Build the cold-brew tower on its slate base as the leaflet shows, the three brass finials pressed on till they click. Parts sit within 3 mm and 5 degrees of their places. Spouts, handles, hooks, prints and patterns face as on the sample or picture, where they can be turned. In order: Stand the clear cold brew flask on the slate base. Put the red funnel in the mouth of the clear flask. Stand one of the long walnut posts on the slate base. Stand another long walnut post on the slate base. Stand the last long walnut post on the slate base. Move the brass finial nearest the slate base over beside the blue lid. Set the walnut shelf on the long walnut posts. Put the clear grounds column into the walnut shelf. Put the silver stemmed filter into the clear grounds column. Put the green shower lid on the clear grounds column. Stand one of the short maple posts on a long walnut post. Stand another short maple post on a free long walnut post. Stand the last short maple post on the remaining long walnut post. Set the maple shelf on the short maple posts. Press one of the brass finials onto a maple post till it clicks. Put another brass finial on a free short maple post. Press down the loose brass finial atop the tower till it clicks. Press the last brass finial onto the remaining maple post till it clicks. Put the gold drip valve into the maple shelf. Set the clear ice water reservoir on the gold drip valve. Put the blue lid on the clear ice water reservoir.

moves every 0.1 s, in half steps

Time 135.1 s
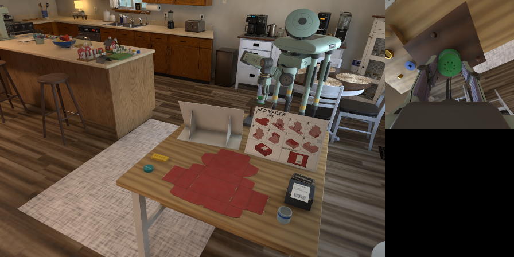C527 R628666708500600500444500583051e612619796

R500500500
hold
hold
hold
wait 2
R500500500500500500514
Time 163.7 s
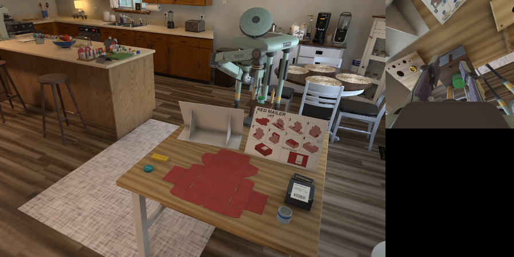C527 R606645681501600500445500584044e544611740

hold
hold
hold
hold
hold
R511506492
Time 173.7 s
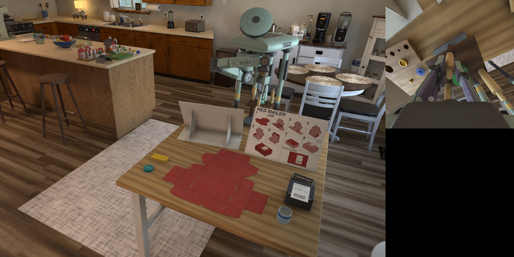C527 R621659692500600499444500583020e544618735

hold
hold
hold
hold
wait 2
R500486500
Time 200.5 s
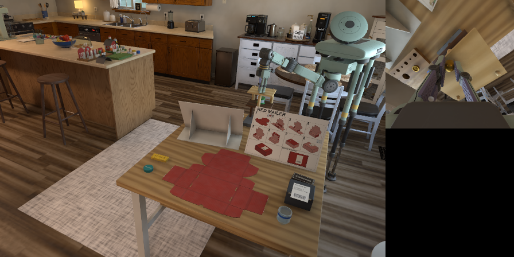C527 R621648692500600500468500595020e682619750

R500510500
R500514500
R497518501
R497522501
R497526501
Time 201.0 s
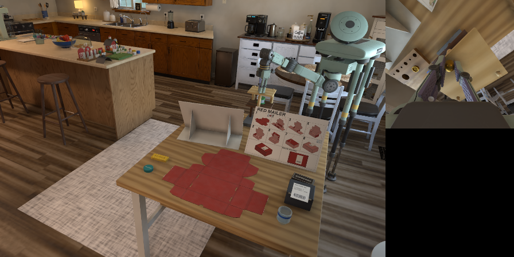C527 R621648692500600500468500595020e682619750

R498526499
R498502499500500500500
R496502498501500498500
hold
hold
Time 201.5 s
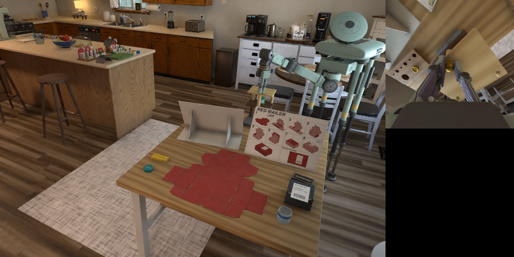C527 R620648692500600501468499595019e682619750

hold
hold
R500502500498500499514
hold
hold
hold
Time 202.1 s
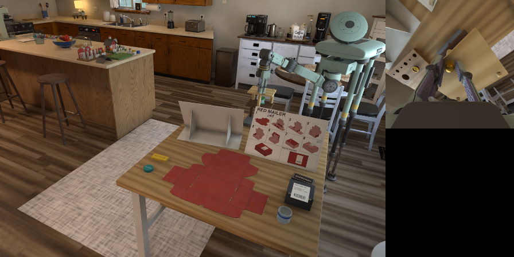C527 R620649692500600500468500595032e682619750

hold
hold
R500484500
R502468501
R509458500
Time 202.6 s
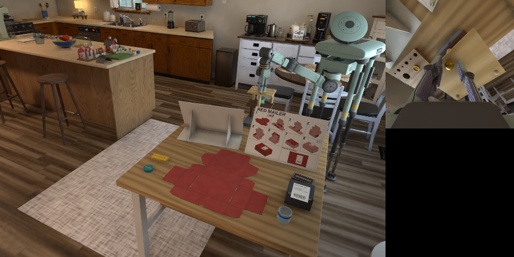C527 R621645692500600500468500595034e682618749

R521458502500500500510
R552468505
R579484509
R595500513
R603514515
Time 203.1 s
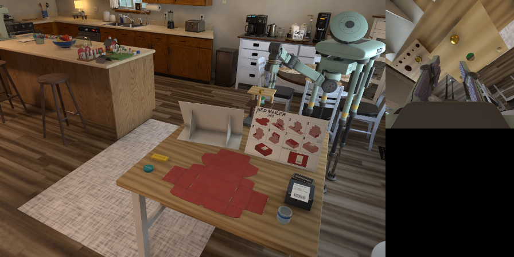C527 R637639693499600500468500595044e685614761

R603530515
R600544513
R592558511
R586568510
R574582510
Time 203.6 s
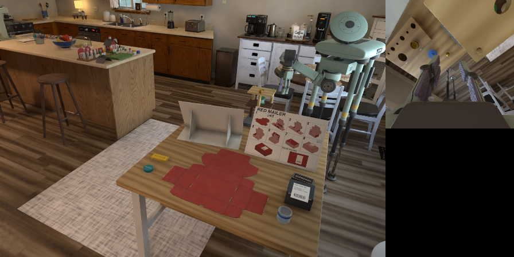C527 R662652697499600500468500595044e688618779

R560592507e501534537
R545600506501498498500
R534606505
R523608503
R515608501
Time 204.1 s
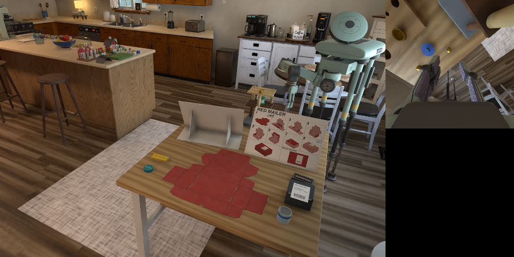C527 R674679698500600501467499594044e687630786

R509608500
R504602500
R502584501
R500568500
R500540500
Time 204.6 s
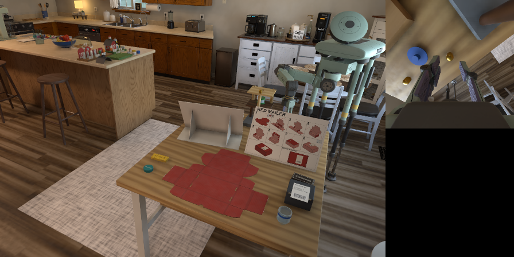C527 R675704698500600500467500594044e685642788

R500522500
R500508500
hold
hold
R497508501
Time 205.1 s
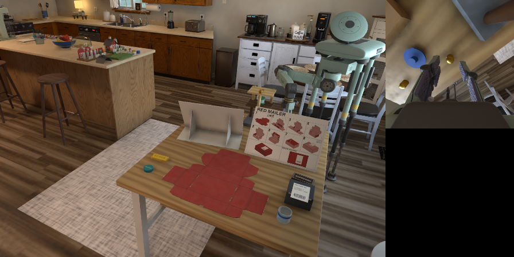C527 R675707698500600500467500594044e685643788

R497518501
R497530501
R500536500
R500532500
R500522500
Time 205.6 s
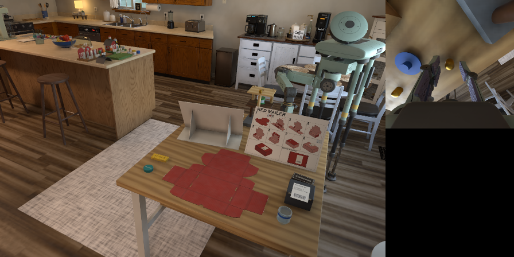C527 R675715698500600500467500594044e684647788

R500510500
hold
R500500500
R500500500500500500468
hold
hold
